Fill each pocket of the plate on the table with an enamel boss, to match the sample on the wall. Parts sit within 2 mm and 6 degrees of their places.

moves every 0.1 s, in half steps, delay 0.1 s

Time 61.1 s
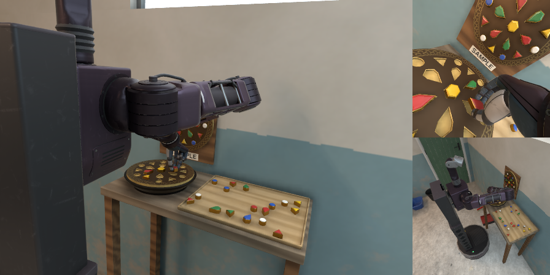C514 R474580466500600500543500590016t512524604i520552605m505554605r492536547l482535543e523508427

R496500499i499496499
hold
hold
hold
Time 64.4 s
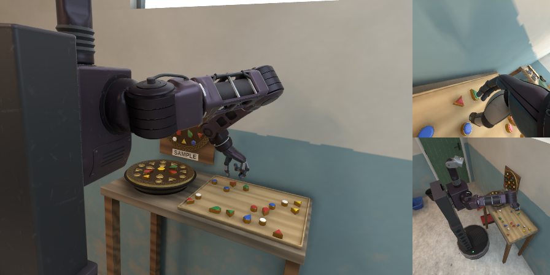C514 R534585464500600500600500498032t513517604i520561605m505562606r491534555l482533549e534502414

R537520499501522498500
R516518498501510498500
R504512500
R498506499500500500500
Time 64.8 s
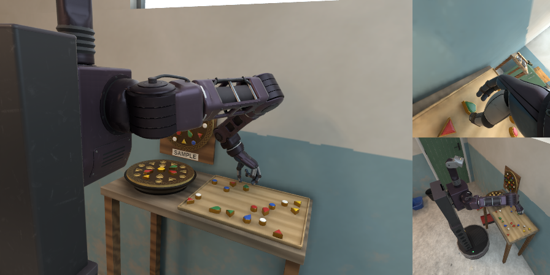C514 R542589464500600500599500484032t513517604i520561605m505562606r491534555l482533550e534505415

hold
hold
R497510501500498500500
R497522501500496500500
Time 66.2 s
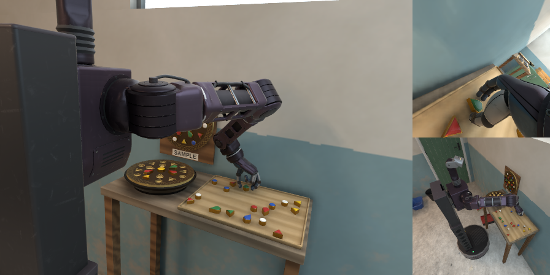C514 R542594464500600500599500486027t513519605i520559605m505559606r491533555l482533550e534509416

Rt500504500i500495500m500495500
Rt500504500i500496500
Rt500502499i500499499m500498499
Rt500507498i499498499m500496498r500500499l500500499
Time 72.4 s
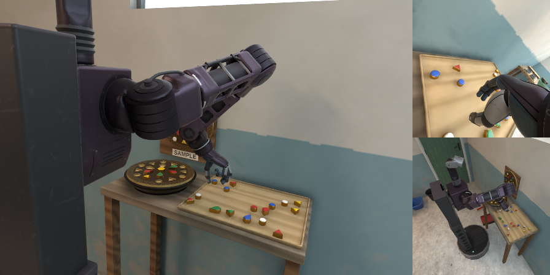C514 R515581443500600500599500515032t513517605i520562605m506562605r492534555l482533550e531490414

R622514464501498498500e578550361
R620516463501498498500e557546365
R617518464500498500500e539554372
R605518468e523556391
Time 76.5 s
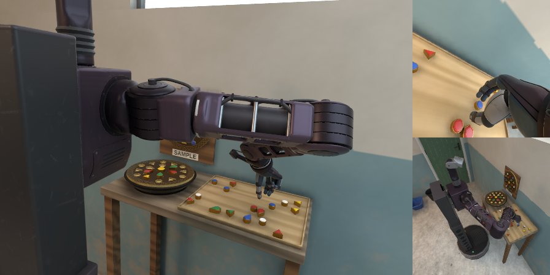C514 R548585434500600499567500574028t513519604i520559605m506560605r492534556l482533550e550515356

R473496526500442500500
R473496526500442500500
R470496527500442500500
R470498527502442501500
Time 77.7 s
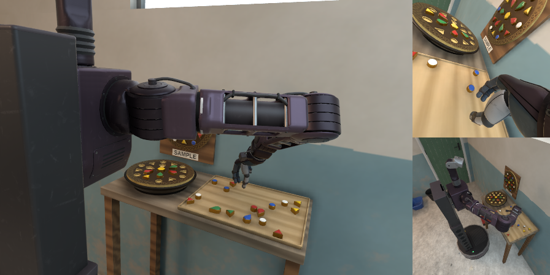C514 R532584451500600500450500587028t513519604i520559605m506560605r492534556l482533550e551513373

R470504527500442500500
R471506525500442500500
R473508524500446500500
R478508519500454500500
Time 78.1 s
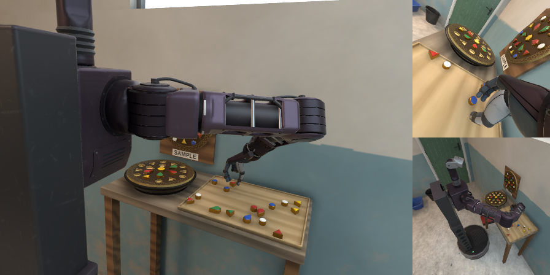C514 R527585456500600500422500563028t513519604i520559605m506560605r492534556l482533550e549516383

R482512514500466500500
R486514509501478498500
R492512503501490498500
R497510501
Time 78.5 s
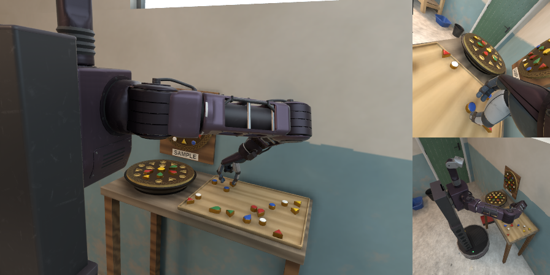C514 R523588459500600500408500540028t513519604i520559605m506560605r492534556l482533550e547519392

hold
R498502499
hold
hold
hold
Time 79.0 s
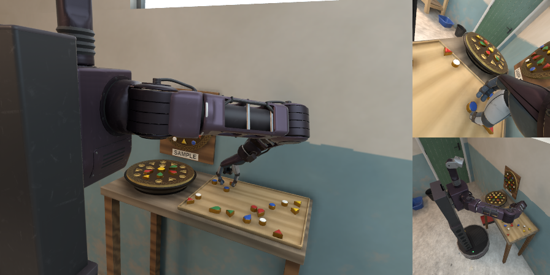C514 R523590459500600500408500540028t513519604i520559605m506560605r492534556l482533550e546520392

R499510497
R498522499
R498522499
R498514499
R496508499
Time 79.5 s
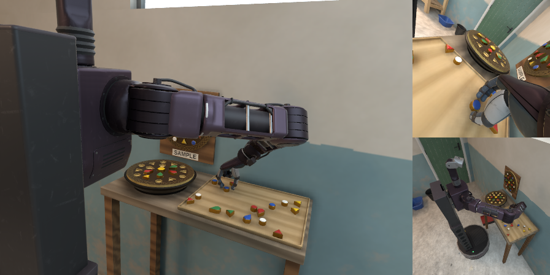C514 R524593459500600500408500540028t513519604i520559605m506560605r492534556l482533550e546522393

hold
hold
hold
Rt500505500i500496500m500496500
R498498499
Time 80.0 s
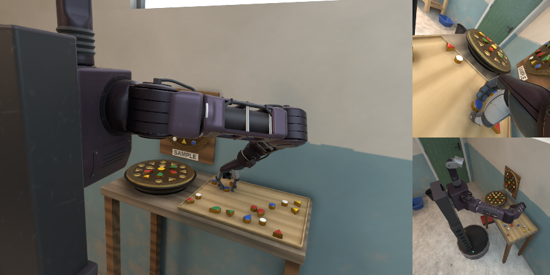C514 R523594459500600500408500540027t513520604i520559605m506559605r492534556l482533550e546522393

Rt500505500i500496500m500496500
Rt500504500i500496500m500496500
Rt500504500i500496500m500496500
Rt500502500i500499500m500499500r500500499l500500499
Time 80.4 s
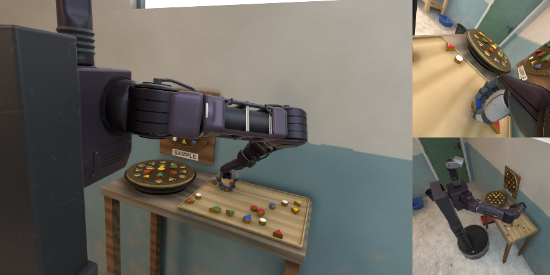C514 R523594459500600500408500540017t513524605i520554605m506554605r492534556l482533550e546522393

Rt500507498i500498499m499498499r500500498l500500498
Rt501512496i499495498m499496498r500500497l501500498
R496488499l501501498
R496468499t501512496i499493498m500493497r500500498l501501498
R478454496500490500500t501511497m500493498r500500498e503474497
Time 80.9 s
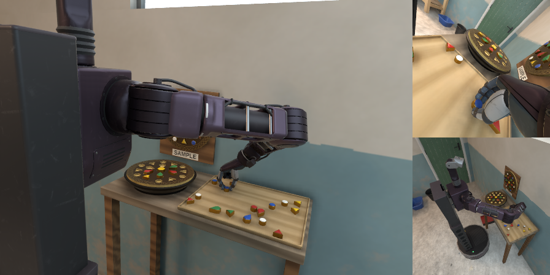C514 R523593459500600500408500540015t513527604i520554605m505554605r492534553l482533548e546521392

R446452490500474500500r500500498l500500498e500474506
R412456483500460500500m500494498r500500498l500500498e495474517
R390462481500448500500e489478534
R379466479500442500500r500500498l500500498
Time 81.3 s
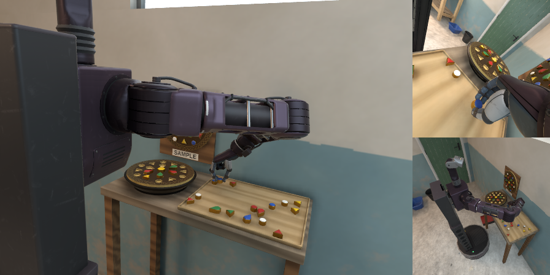C514 R511583457500600500402500520014t513526604i520554605m505553605r492534551l482534546e545515396

R376472477499440502500
R374476477499440502500
R375482475498440499500r500501498l500501499
R380488477500444500500e448492578
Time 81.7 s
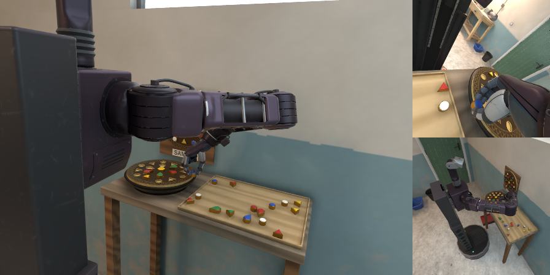C514 R489578453500600500401500483014t513526604i520553605m505553605r492534549l482534544e541514405

R392496479499450502500
R417506483499460502500
R446516490500474500500r499501499l500501499
R470518495500486500500
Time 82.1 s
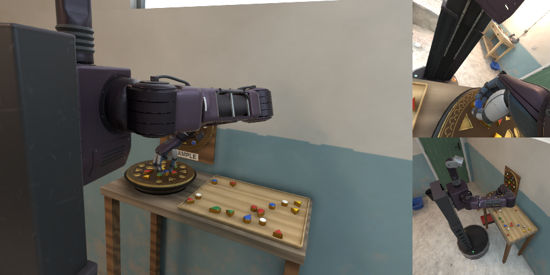C514 R467578449500600500414500449014t513526604i520553605m505553605r492535548l482535543e531514420

R486516497
R494510498
R498506499
hold
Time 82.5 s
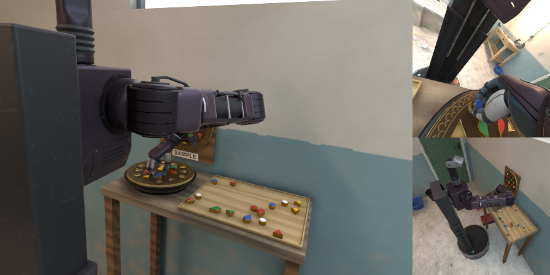C514 R463581449500600500417500444014t513526604i520553605m505553605r491536547l482536543e527517423

hold
hold
R496502499500496500500
R494506500500494500500
R494510500
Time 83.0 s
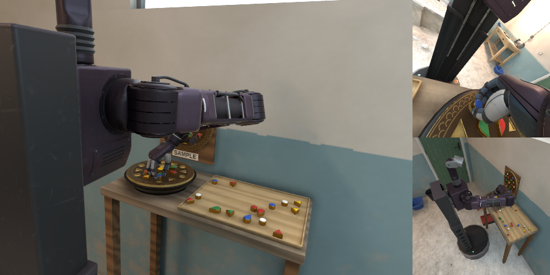C514 R463582449500600500418500443014t513526604i520553605m505553605r491536547l482536543e527517423

R496510500
R498508499
R498506499
R498504499
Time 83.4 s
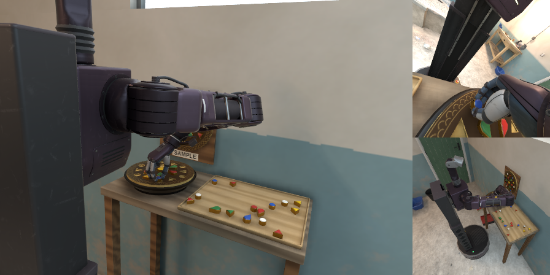C514 R463584449500600500419500442014t513526604i520553605m505553605r491536547l482536543e526518424

hold
R496500499
hold
hold
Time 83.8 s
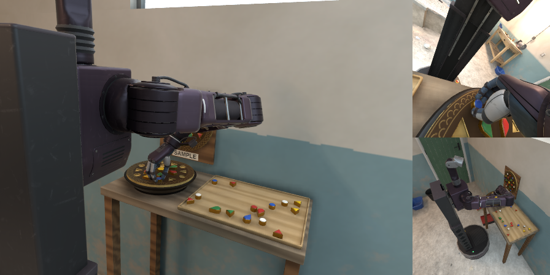C514 R463584449500600500419500442015t513526604i520553605m505553605r491536547l482536543e526519424

R496500499500498500500t500506498i499497499m500497499
Rt500501500i500500501m500499500
R496500499500498500500t500498500i500502500m500502500
R498496499t500496500i500504500m500505500
R503482497500498500500t500493500i500508500m500508500r500500501l500500501
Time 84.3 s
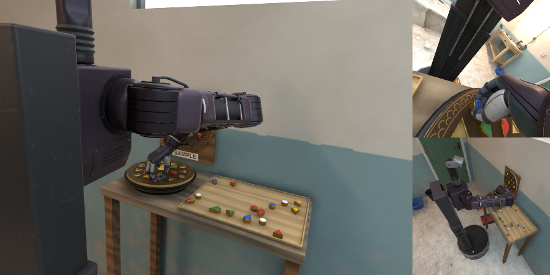C514 R463584449500600500420500441018t513524604i520555605m505554605r491536547l482536543e526519424

R511468494500494500500t500493500i500506500r500499505l501498503e509478493
R533470481500480500500t500496500r500499504l501497504e517478485
R557484469500464500500l500499503e523472479
R579496458500450500500r500498503l500500502
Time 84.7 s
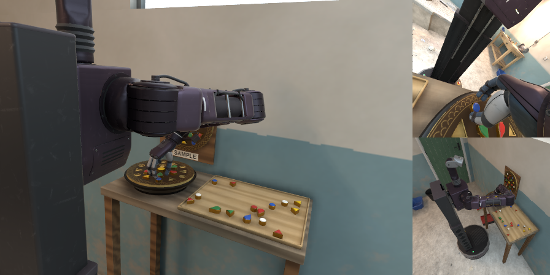C514 R466579447500600500423500436031t513518604i520561605m505561605r491535550l482534545e528516422

R592502452501442498500l500500501
R598506448499440497500r500499503l500500501
R598512448499438497500l500500501e502410488
R598516448498438499500l500500501e497406492
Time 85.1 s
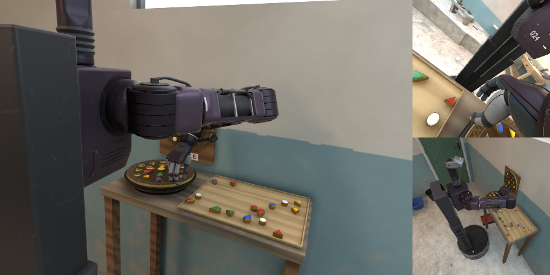C514 R484580438500600501453500412031t513517604i520561605m505561605r491533553l482533547e534512415

R597516450499440497500r500501501l500500501e505438481
R588520451499444497500l500500501e514480475
R579522458501450498500e517492472
R557526471501464498500r500500501l501500501e514502480
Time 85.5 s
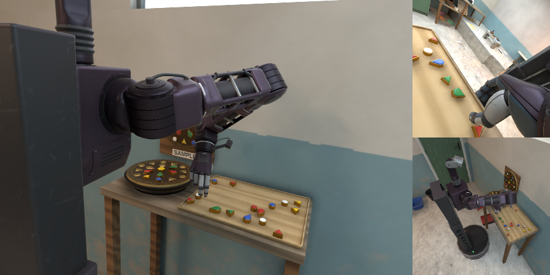C514 R504583427500600500494500400031t513517604i520561605m505561605r491534555l481534548e536499412

R535524481499478497500
R514520491498488499500
R503514497l500499501
hold
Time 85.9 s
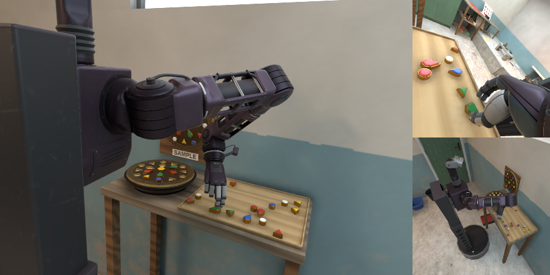C514 R513589423499600500513500401031t513517604i520561605m505561605r491534556l482533549e538501409

R498502499501500498500
hold
hold
R498512499
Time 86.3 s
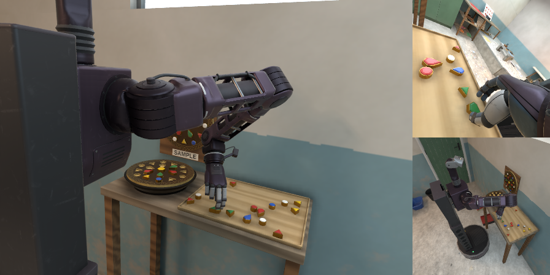C514 R513589423500600500513500401031t513517604i520561605m505561605r491534556l482533550e538501409

R498522499500498500500
R497522501
R497514501
R498506499
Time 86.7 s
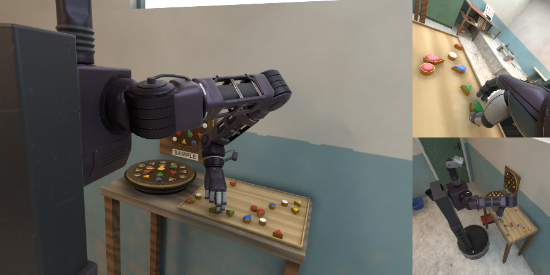C514 R513593423500600500514500401031t513517604i520561605m505561605r491534556l482533550e537503411

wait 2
R498500499
hold
Rt500505500i500496500m500495500
hold
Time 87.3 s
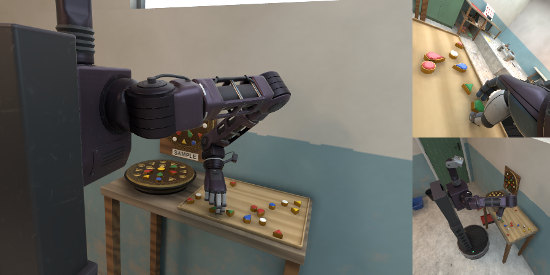C514 R513594423500600500514500401031t513517604i520561605m505561605r491534556l482533550e537504411

Ri500496500
Rt499504500i500496500m500495500
Rt499504500i500496500
Rt500501500i500501500m501500500
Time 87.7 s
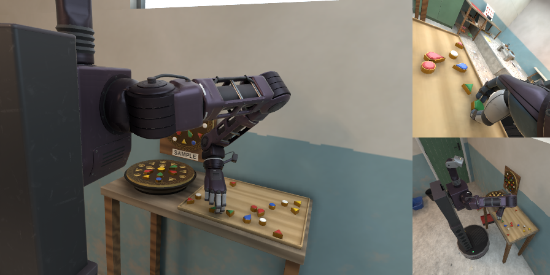C514 R513594423500600500514500401020t513523604i520556605m505555605r491534556l482533550e537504411

Rt501505499i500499500m500499499r500500499l500500499
Rt501510497i499496499m500496498r500500497l501500498
Rt501512496i499494498m499494497
Rl501501498
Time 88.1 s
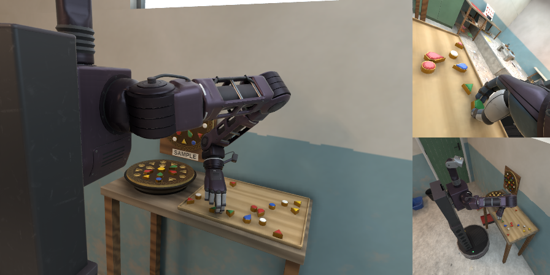C514 R513594423500600500514500401018t513525604i520555605m505555605r492534554l482533549e537504411

R496488499t500509498m500493498r500500498l501500498
R496468500500502500500t500507499i500497500m500495499r500500498
R492458505500512500500r500500498l500500498
R482464514500528500500r500500498l500500498e500480496
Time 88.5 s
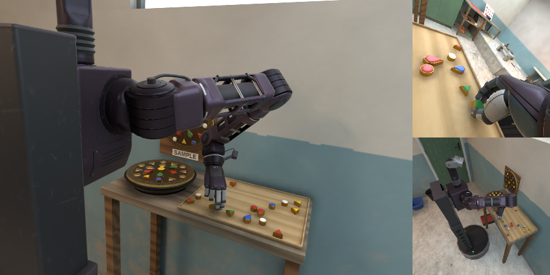C514 R513590423500600500512500401017t513525604i520554605m505555605r492533552l483533547e537503410

R472472521500544500500r500500498e498488499
R466478527500554500500e497496503
R462482530500560500500t499507498r500501498l500501498
R462484530500560500500t499509497i499496499m500494498
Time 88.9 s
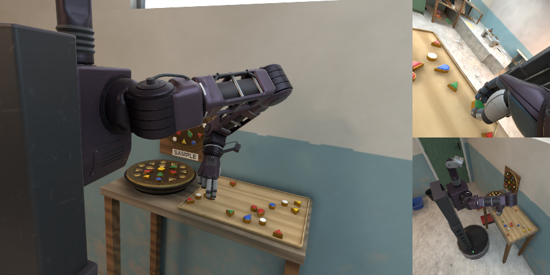C514 R507584428500600500480500402017t513525604i520554605m505555605r492533550l482533545e537500409

R462486530500560500500t499510497m500493498
R461488530500562500500t500512496i499495498m500493497r500501499l500501499
R461488530502562501500
R461488530502560501500e517522479
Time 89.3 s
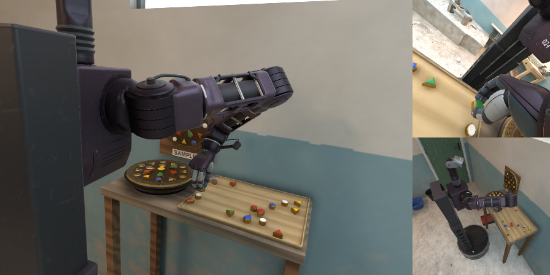C514 R498582435500600500435500424016t513526604i520553605m505555605r492535548l482535543e538501408

R462490530500560500500r500501499e521536474
R463492529500560500500e518530475
R462492530502562501500
R461492530502562501500e512514481
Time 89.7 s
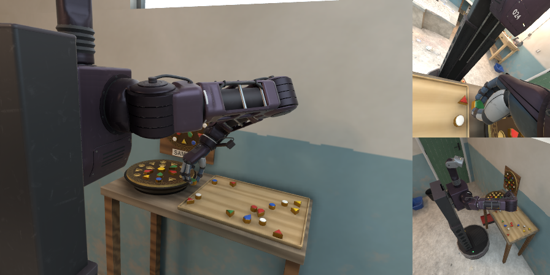C514 R492580441501600499411500454016t513526604i520553605m505555605r492536547l482535543e541506405

R461490530502560501500e507508488
R461492530502562501500e503492493
R461492530502562501500
R461492530502562501500
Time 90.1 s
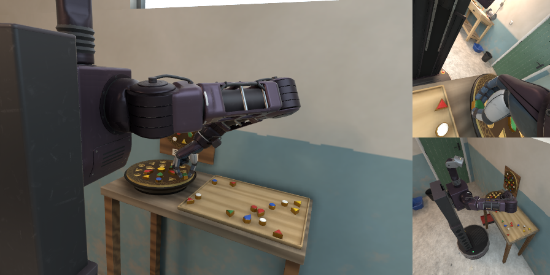C514 R483578448500600500400500502016t513526604i520553605m505555605r492536547l482535543e542505403

R461494530500560500500e495482507
R462494530501560498500e490484513
R463494529503558499500e483478521
R466494526503554499500
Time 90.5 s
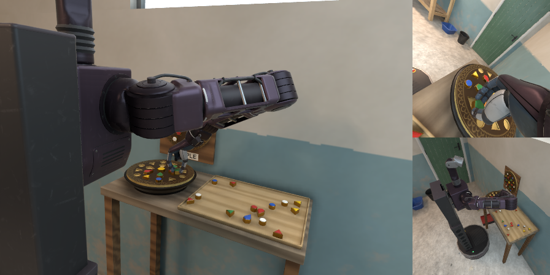C514 R476577455501600499410501544016t513526604i520553605m505555605r492536547l482535543e539501407

R465496523502550501500
R463496522499552502500
R462496526499558502500
R464496533502562501500
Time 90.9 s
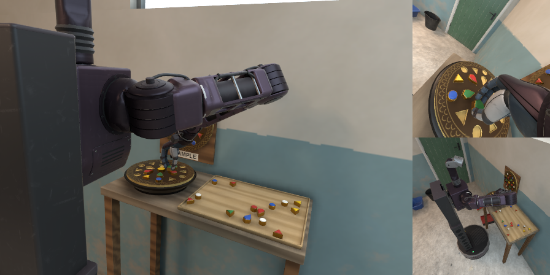C514 R469577460500600499432501574016t513526604i520553605m505555605r492536547l482535543e536502412

R463496535503564499500t499511496i500497499m500492497
R462496532503562499500
R460498532502562501500e454532553
R461500530502564501500e443522559
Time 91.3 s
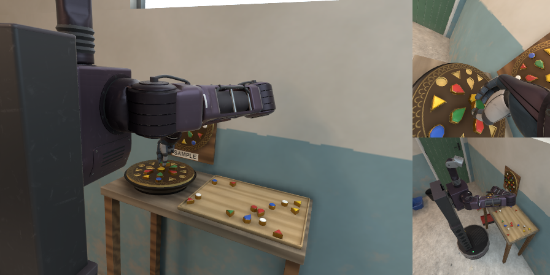C514 R462576467500600500471500596016t513526604i520553604m505555605r492536547l482535543e529511421

R461500530500562500500e433510562
R461502530501562498500e417486564
R461504530501560498500e402462563
R464506527501556498500e402456554
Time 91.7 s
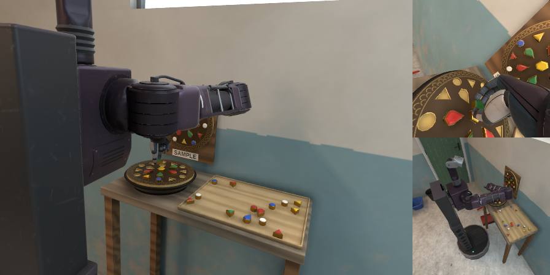C514 R455577473500600500509500600016t513526604i520553604m505555605r492536547l482535543e518512431

R470508523500550500500e414464539
R478510517500538500500e432478527
R485514511500524500500e455496517
R492514505500512500500t499509498i499498500m500493498r499501500e470498510
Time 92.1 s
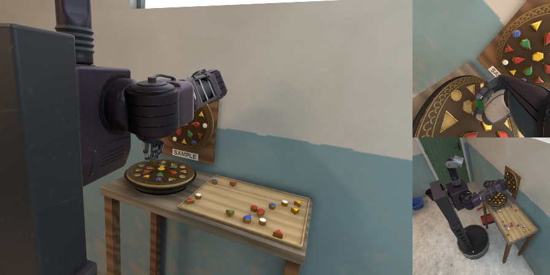C514 R449579478500600500541500591016t513526604i520553604m505555605r492536547l482535543e499505440

R497514501t499507499i499499500m500494498e481494505
R498508499e486492503
R499504497501500498500e489490502
hold
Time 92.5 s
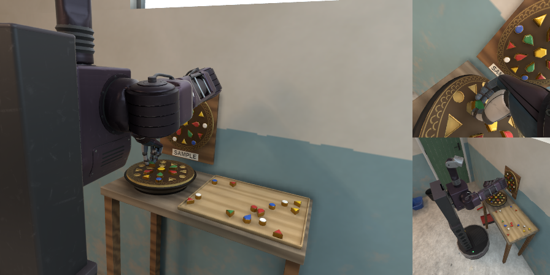C514 R449581478500600500543500590016t512525604i519553605m505555605r491536547l482535543e496503441

hold
hold
R494502500500486500500
R490506498500474500500
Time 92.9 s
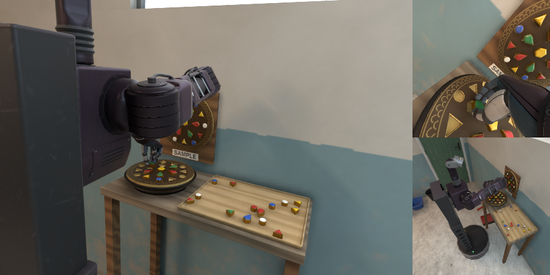C514 R449582478500600500540500592016t512525604i519553605m505555605r491536547l482535543e496503441

R492508499500478500500
R496508499
R498508499
R498508499
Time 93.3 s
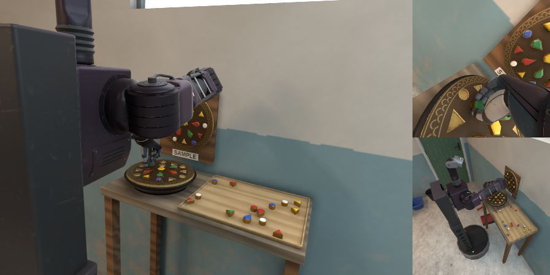C514 R448584478500600500531500595016t512525604i519553605m505555605r491536547l482535543e497504441

hold
hold
hold
Rt500504499i500499500m500497499
R498500499500502500500t500499500i500499500m500499500
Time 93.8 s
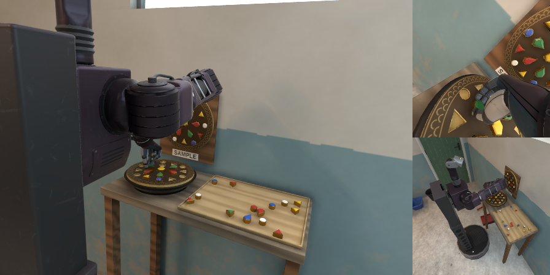C514 R448584478500600500531500595016t512525604i519553605m505555605r491536547l482535543e497505441

Rt500498500i500502500m500502500
R499498497500502500500t500496500i500505500m500504500
R503484497t500493500i500508500m500507500r500500501l500500501
R514470497500502500500t500493500i500506500r500498505l501498502
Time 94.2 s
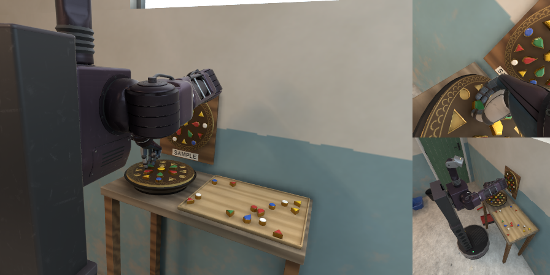C514 R448584478500600500532500595021t512523604i520555605m505557605r491536547l482535543e497505441

R542470493500510500500t500496500m500502500r500499503l500498504e532470484
R572482487500520500500r500498505l500499503e547476478
R600492479500530500500r500499504l500500502e564482469
R618496473500534500500l500501503e564472463
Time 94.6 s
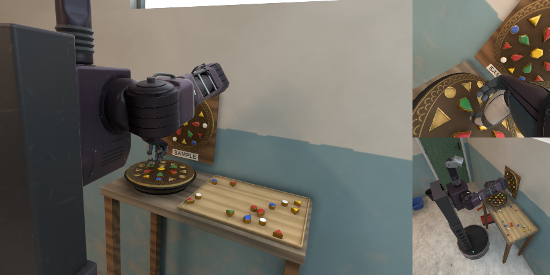C514 R459579476500600500542500591032t512517605i520561605m505561605r491534552l482533546e507499436

R620498467500536500500m501500500e562470458
R618500462500538500500r500500501l501500501e566482453
R616504455499538497500l501500501e570496448
R616504451499538497500e569500443
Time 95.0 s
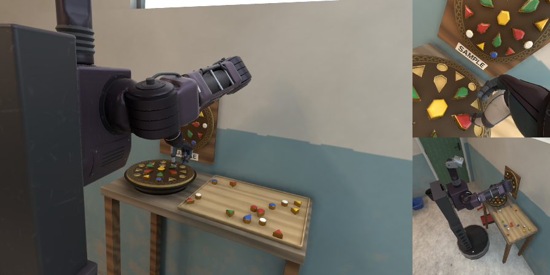C514 R484579469499600501564500577032t512517605i520561605m506561605r491534555l482533549e521495426

R611506447499538497500l500500501e567502438
R609506441500538500500e563504432
R605508436500538500500e561506425
R602508430498538499500e557508421
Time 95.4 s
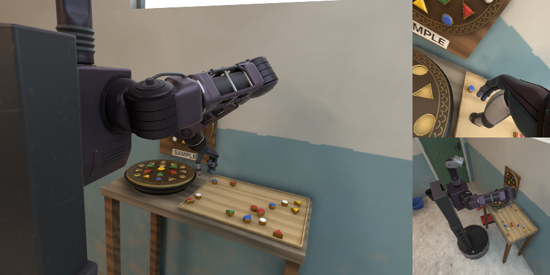C514 R508580457499600501582500557032t512517605i520561605m506561605r491534555l482533549e535496411

R599510427499536497500e555516414
R596510424501536498500e552524404
R595512417500536500500e548524394
R589514415498536499500e540524393
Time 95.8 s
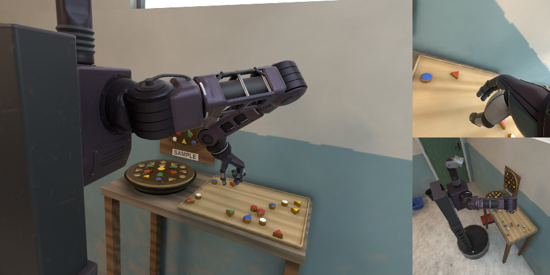C514 R529583442499600501594500533032t512517605i520561605m506561605r491534555l482533550e546500391

R578516421499532497500e527534403
R565518433498528499500e520538409
R545518451500520500500e510532435
R528518466500512500500
